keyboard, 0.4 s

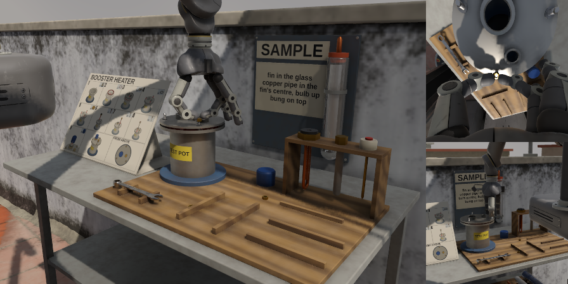R -33 194 961, -1 100 0, 92 0 40, 5, tips 0 -17 159, 30 95 176, 0 12 160, -30 96 176. Base. Camera 385, 0 26 97, 100 0 0

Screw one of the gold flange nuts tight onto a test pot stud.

> f3 x5
